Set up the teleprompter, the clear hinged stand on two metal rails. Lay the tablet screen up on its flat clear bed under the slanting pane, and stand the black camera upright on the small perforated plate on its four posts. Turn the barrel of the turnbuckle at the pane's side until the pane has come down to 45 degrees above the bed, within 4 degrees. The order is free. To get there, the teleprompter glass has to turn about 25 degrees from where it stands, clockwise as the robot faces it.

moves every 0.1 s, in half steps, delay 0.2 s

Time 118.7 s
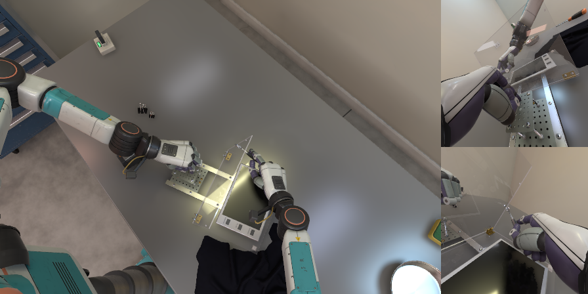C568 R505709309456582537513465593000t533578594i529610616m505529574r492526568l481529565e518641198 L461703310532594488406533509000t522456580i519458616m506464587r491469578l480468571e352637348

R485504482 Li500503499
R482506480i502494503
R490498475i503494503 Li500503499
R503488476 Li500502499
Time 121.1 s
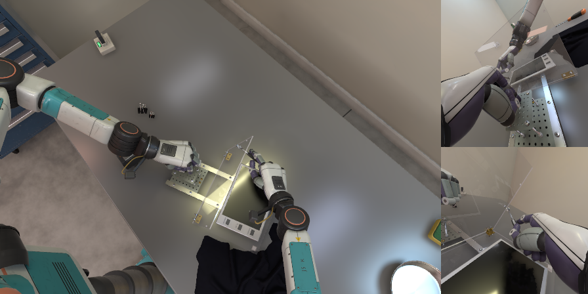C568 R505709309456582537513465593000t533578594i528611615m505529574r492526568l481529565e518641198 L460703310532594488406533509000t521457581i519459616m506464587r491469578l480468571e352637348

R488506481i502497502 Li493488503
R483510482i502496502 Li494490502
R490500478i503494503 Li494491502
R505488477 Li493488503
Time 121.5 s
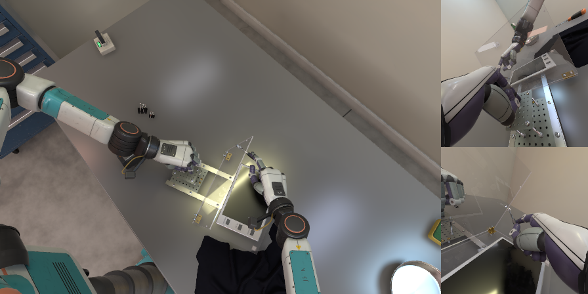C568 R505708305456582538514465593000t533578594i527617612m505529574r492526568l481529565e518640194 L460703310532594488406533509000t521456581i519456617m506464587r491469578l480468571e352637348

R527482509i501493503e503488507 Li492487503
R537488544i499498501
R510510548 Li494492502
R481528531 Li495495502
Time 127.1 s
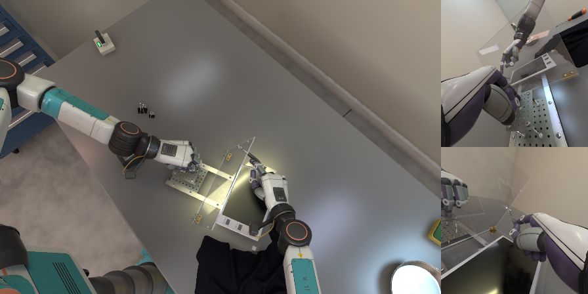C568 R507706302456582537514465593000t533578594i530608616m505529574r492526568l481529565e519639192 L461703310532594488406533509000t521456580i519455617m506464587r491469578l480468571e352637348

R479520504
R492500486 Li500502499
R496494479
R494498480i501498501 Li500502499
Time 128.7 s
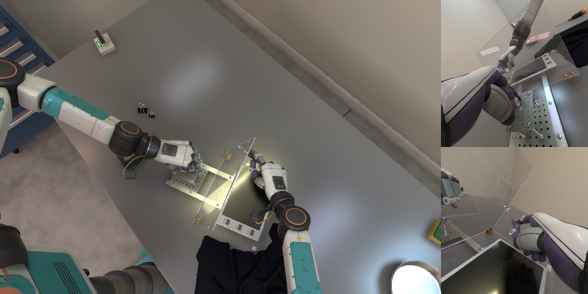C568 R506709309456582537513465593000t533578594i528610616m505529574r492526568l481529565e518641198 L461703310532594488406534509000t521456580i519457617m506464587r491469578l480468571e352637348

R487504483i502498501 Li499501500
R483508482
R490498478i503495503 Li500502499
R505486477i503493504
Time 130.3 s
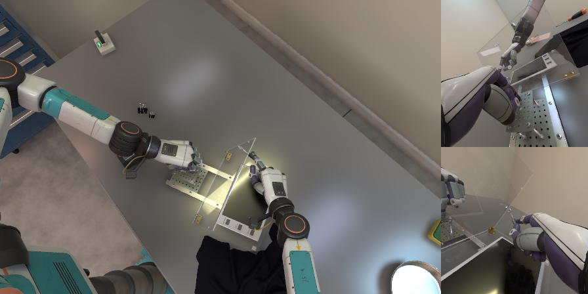C568 R505708305456582538514465593000t533578594i528617613m505529574r492526568l481529565e518641193 L461703310532594488406534509000t521456580i519457616m506464587r491469578l480468571e352637348

R527482509i501493502 Li500503499
R537488544i499498501
R509510547i499500500
R478528531
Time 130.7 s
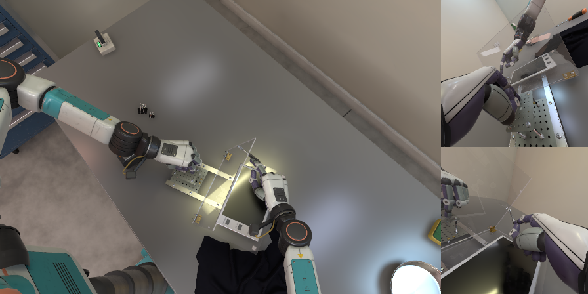C568 R507706302456582537514465593000t533578594i530610616m505529574r492526568l481529565e519639191 L461703310532594488406534509000t521456580i519456617m506464587r491469578l480468571e352637348

R479520504
R491500485
R496494479
R494496480 Li500502499
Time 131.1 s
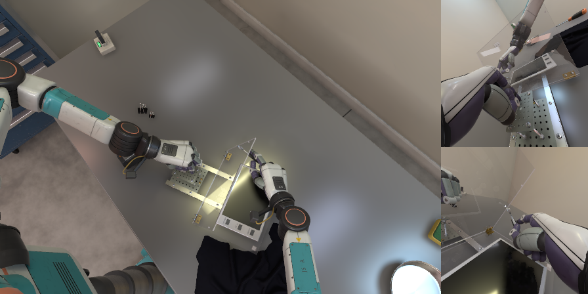C568 R506709309456582537513465593000t533578594i529610615m505529574r492526568l481529565e518642198 L461703310532594488406534509000t521456580i519457617m506464587r491469578l480468571e352637348

R487504483i501497502 Li500501499
R483508482i502496502
R490498475
R505486477
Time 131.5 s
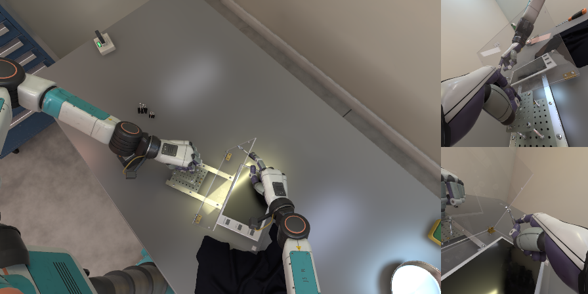C568 R505708305456582538514465593000t533578594i527616613m505529574r492526568l481529565e518641193 L461703310532594488406534509000t521456580i519457616m506464587r491469578l480468571e352637348

R526482511i501494503
R534488544i499498501
R509510547 Li500503499
R481528531i499501499
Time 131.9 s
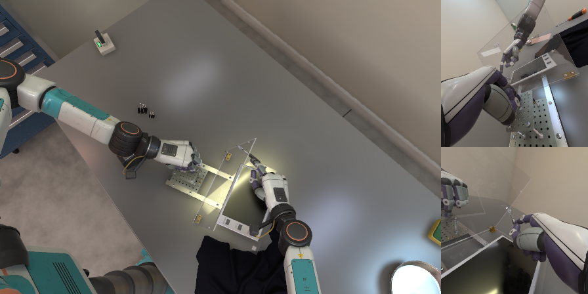C568 R507706302456582537514465593000t533578594i530611616m505529574r492526568l481529565e519639191 L461703310532594488406533509000t521456580i519456616m506464587r491469578l480468571e352637348

R481520505 Li500503499
R494500487
R499494486
hold
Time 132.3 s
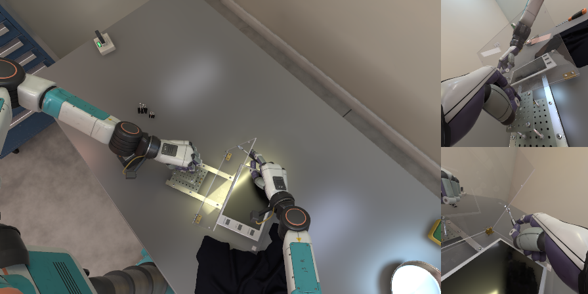C568 R506709309456582537513465593000t533578594i528611615m505529574r492526568l481529565e518642198 L461703310532594488406534509000t521456580i519457617m506464587r491469578l480468571e352637348

Ri501498501
Ri502498501 Li500502499
Ri502497502
R495500492 Li500501499
R492500486i502494503
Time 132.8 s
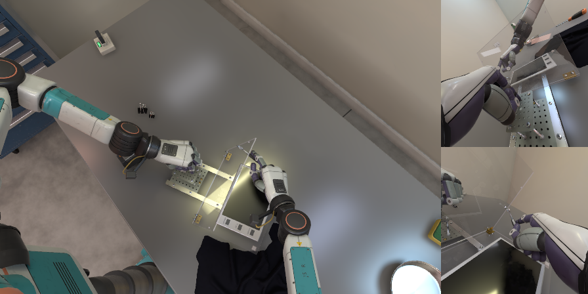C568 R506708307456582537514465593000t533578594i528614614m505529574r492526568l481529565e518641196 L461703310532594488406534509000t521456580i519457617m506464587r491469578l480468571e352637348

R485504482
R481508481i502491504
R489500477i502489504
R504488479i502488505
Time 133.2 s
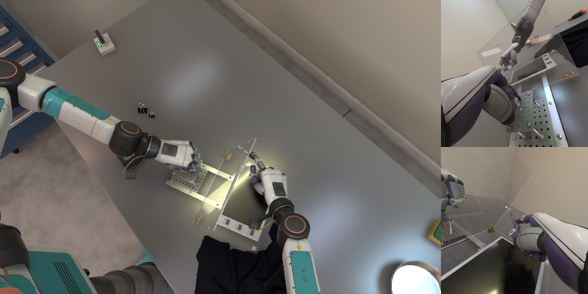C568 R505708305456582538514465593000t533578594i528616613m505529574r492526568l481529565e518641193 L461703310532594488406533509000t521456580i519457616m506464587r491469578l480468571e352637348

R528480512i500496501 Li500502499
R537486544i499503499 Li500503499
R510510548
R480528532i499503499 Li501504498
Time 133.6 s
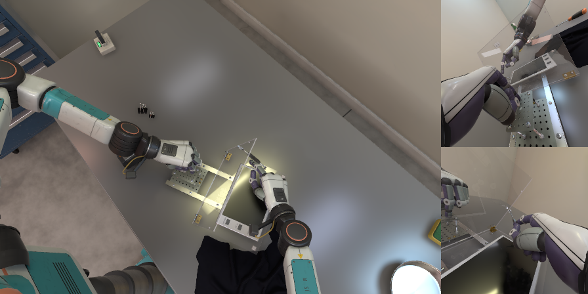C568 R505706301456582537514465593000t533578594i530606617m505529574r492526568l481529565e519639191 L461703310532594488406534509000t521456580i519456616m506464587r491469578l480468571e352637348

R479520504
R492502483
R497494477 Li500504498
R494496480
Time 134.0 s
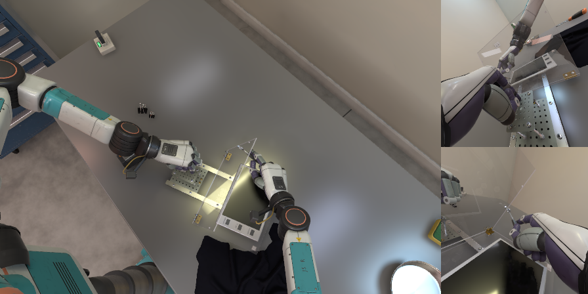C568 R506709309456582537513465593000t533578594i529610616m505529574r492526568l481529565e518641198 L461703310532594488406534509000t521456580i519457616m506464587r491469578l480468571e352637348

R485504482i502495502 Li501505498
R480508483
R489498477
R505488477i503493503
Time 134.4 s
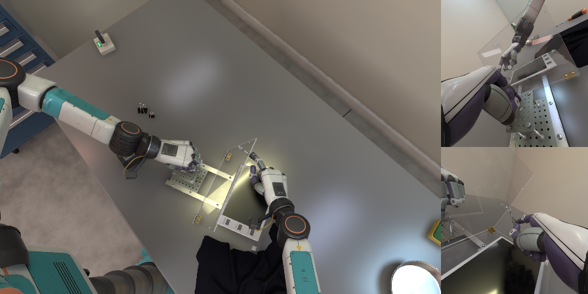C568 R505708305456582538514465593000t533578594i527616613m505529574r492526568l481529565e518641193 L461703310532594488406533509000t521456580i519458616m506464587r491469578l480468571e352637348

R527482509i501495502 Li501504498
R537488544i500499501 Li501504498
R509510547i499500500 Li501503498
R478526531i499501500 Li500502499
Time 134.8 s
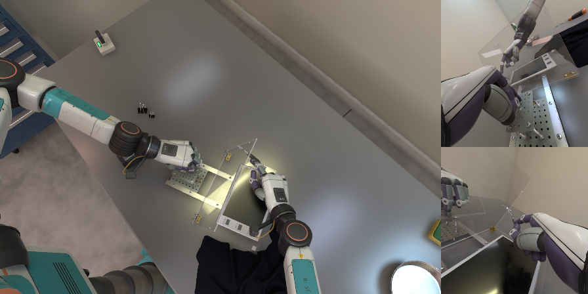C568 R507706302456582537514465593000t533578594i530610616m505529574r492526568l481529565e519639191 L461703310532594488406533509000t521456580i519458616m506464587r491469578l480468571e352637348

R478518505
R491500485 Li498499500
R497496477
R495498481i501498501 Li499498501
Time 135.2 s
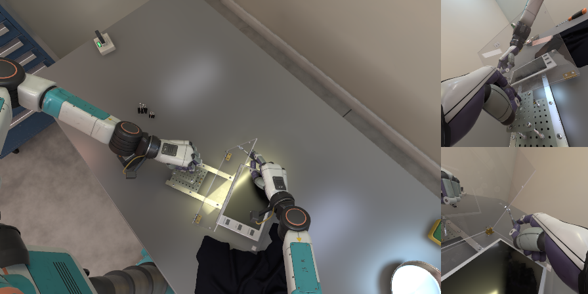C568 R506709309456582537513465593000t533578594i529610616m505529574r492526568l481529565e518641198 L461703310532594488406533509000t521456580i519459616m506464587r491469578l480468571e352637348

R487504483i502497501
R481508481
R490498475i503494503
R505486477i503493503
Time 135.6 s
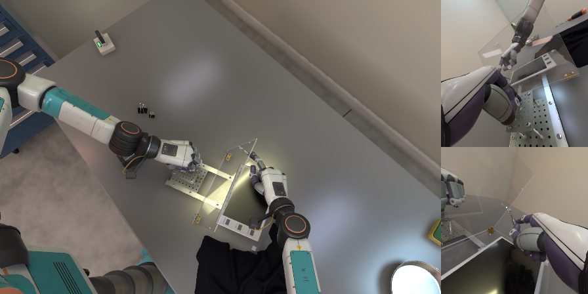C568 R506708305456582537514465593000t533578594i527616613m505529574r492526568l481529565e518640194 L461703310532594488406533509000t521456580i519459615m506464587r491469578l480468571e352637348

R529482511i501493503 Li499498501
R537490544i500498501 Li498498501
R509510547i499499500 Li498497501
R478528531i499501500
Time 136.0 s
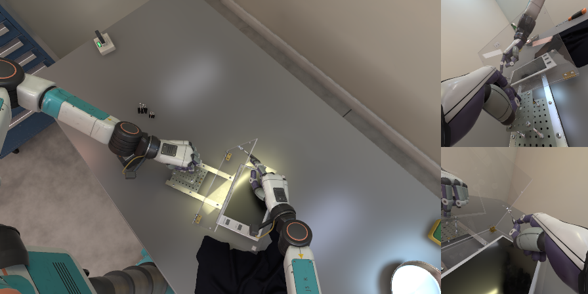C568 R507706302456582537514465593000t533578594i530611615m505529574r492526568l481529565e519639191 L461703310532594488406533509000t521456580i519458616m506464587r491469578l480468571e352637348

R479520504
R492500483 Li498496501
R497496477
R495498481i501499500
